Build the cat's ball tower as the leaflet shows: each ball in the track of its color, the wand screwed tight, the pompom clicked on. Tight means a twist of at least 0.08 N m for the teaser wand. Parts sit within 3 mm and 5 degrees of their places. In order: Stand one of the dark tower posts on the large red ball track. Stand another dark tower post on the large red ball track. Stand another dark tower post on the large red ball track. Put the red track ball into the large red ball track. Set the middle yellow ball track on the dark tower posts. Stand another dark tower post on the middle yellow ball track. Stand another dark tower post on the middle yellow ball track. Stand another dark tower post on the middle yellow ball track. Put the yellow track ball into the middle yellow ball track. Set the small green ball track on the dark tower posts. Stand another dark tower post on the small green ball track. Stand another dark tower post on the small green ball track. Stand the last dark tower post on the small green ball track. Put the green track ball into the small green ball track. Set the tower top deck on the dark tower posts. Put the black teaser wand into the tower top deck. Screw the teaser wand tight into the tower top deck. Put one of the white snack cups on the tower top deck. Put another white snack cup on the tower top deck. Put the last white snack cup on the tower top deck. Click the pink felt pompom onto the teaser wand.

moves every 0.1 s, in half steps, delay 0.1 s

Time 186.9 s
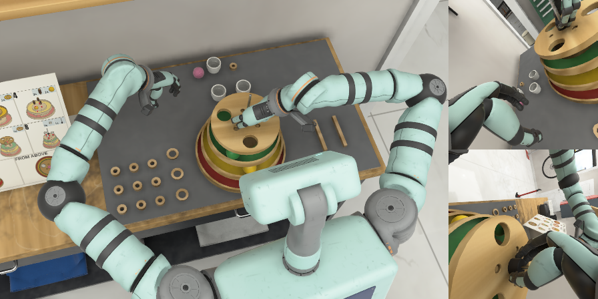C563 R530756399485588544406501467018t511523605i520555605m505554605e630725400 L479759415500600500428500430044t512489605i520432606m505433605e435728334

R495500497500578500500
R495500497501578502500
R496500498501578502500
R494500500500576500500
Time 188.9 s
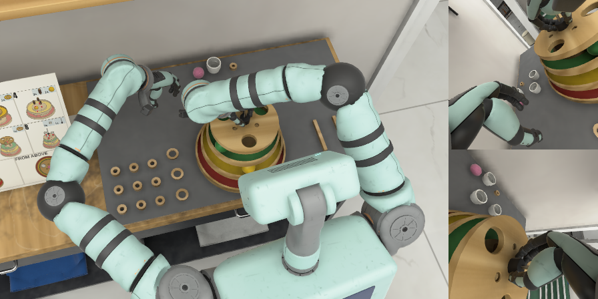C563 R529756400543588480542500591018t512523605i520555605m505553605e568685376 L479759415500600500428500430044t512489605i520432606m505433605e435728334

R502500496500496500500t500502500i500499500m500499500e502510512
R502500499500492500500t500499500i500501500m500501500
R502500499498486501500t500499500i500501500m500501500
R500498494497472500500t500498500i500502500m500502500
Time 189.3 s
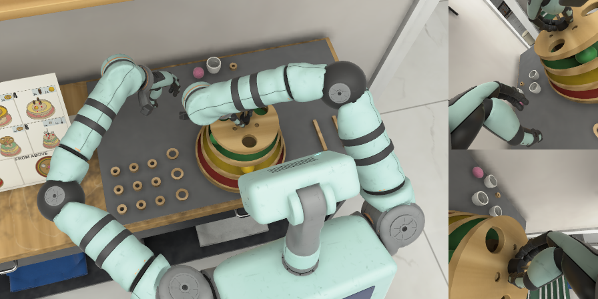C563 R529756400543588483538499593021t512521605i520556605m505555606e569686377 L479759415500600500428500430044t512489605i520432606m505433605e434728334

R502498493499454498500t500498500i500503500m500503500
R502498493500430500500t500493499i500508500m500509499
R504498492498414501500t500494500i500510500m500509499e569528557
R505498490498408501500i500510500m500506500e580546566
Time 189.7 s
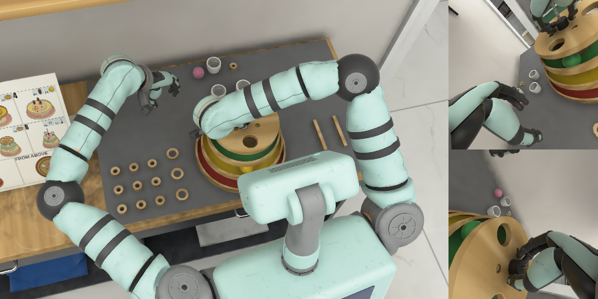C563 R529756400547588502496500600031t512517604i520561605m505561605e576686381 L479759415500600500428500430044t512489605i520432606m505433605e434728334

R506498492500408500500i500503500m500502500e585560567
R508498494500408500500t501500500i500499500
R506498495498408501500i500497500
R508498494500408500500
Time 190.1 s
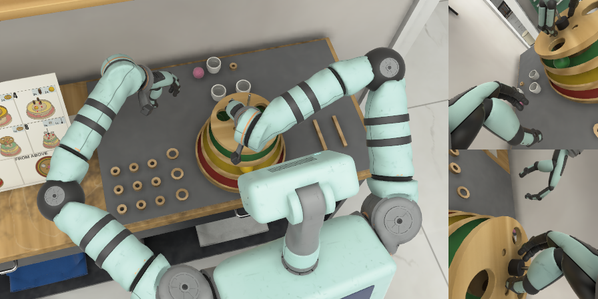C563 R529756399534588532431500573038t512514605i520566605m505564605e595698395 L479759415500600500428500430044t512489605i520432606m505433605e434729334

R510498497500408500500
R510500497499408498500
R510500499499406498500
R508500501498406501500
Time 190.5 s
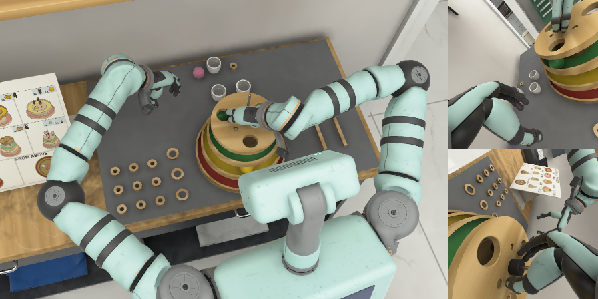C563 R530756399506588547401501510037t513515605i520564605m505564605e617716402 L479759415500600500428500430044t512489605i520432606m505433605e434729334

R507498502498406501500
R507498502498406501500
R505498503497410500500
R503498503496428501500
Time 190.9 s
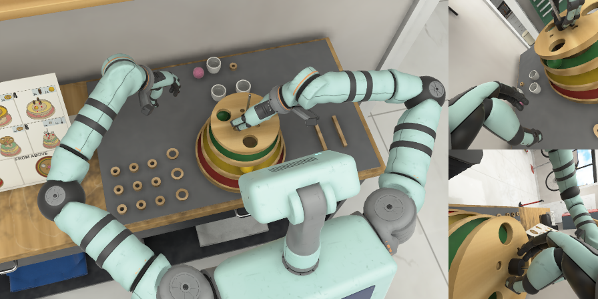C563 R531756399474588540418501442037t513515605i520564605m505564605e631728400 L479759415500600500428500430044t512489605i520432606m505433605e434729334

R498498501497448503500
R499498498498470501500
hold
hold
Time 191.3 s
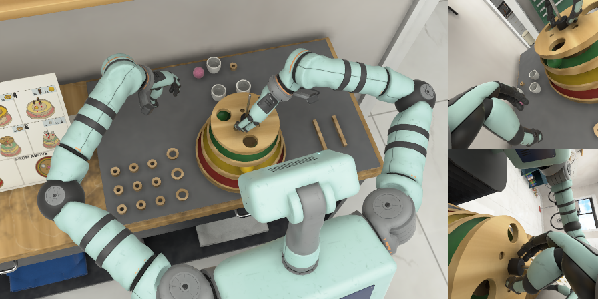C563 R530756399461588527442500418037t513515605i520564605m505564605e628734402 L479759415500600500428500430044t512489605i520432606m505433605e434729334

Rt500503500i500498500m500497500
Rt500505500i500495500m500495500
hold
Rt500505500i500496500m500495500
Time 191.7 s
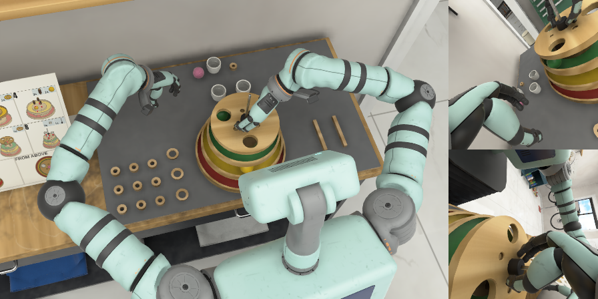C563 R530756399462588527442500419031t513518605i520561605m505561605e628734402 L479759415500600500428500430044t512489605i520432606m505433605e434729334

Rt500504500i500496500m500495500
Rt500504500i500496500m500495500
Rt500505500i500496500m500495500
Rt499500500i500496500m500495500
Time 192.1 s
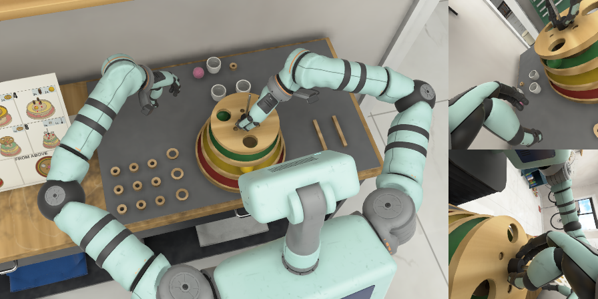C563 R530756399462588527442500419022t513521605i520556605m505555605e628734402 L479759415500600500428500430044t512489605i520432606m505433605e434729334

Rt500501500i500499500m500499500
Rt500507498i500498499m500497498
Rt501515496i499496499m500495498
Rt502519494i499493498m500493497
R502498499500502500500t501517495
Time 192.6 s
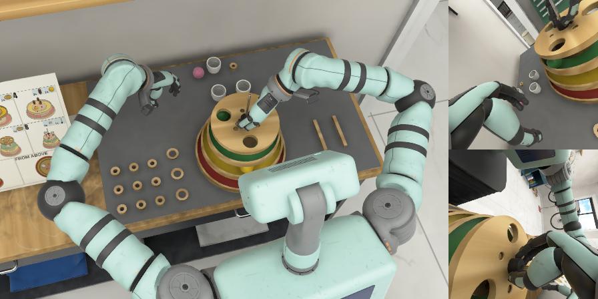C563 R530756399462588527442500419020t513523604i520556605m505555605e628734402 L479759415500600500428500430044t512489605i520432606m505433605e434729334

R500498497500518500500i499492498m500491497
R499498496500536500500
R498500494502554499500
R498500494502568499500
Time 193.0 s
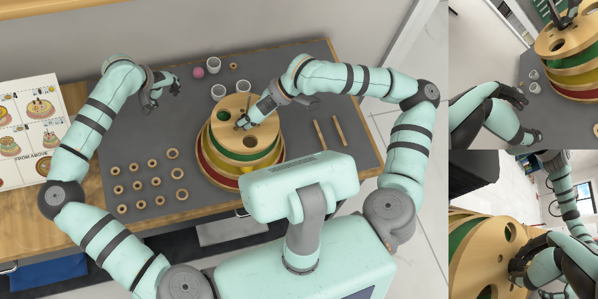C563 R530756399468588534427500432019t512523604i520555605m506554605e630733401 L479759415500600500428500430044t512489605i520432606m505433605e434729334

R496502495500574500500
R495500497500576500500
R495500497500576500500
R496500498500578500500t503517495
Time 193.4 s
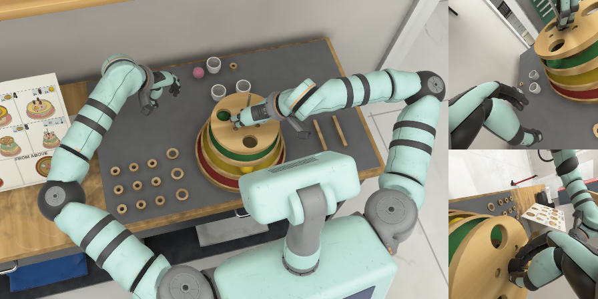C563 R530756399492588546402500481019t512523604i520555605m506554605e628723400 L479759415500600500428500430044t512489605i520432606m505433605e434729334

R496500498500578500500
R494500500502576499500
R494500500502576499500
R496500498502578499500
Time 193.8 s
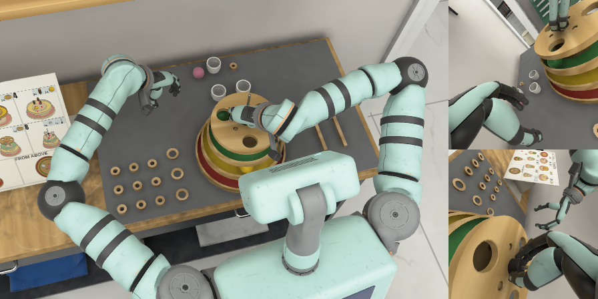C563 R529756399518589543408500539019t512523604i520554605m506554605e614712401 L479759415500600500428500430044t512489605i520432606m505433605e434729334

R496500501502578499500
R497500503502576499500
R498500501500578497500
R500500503500578497500
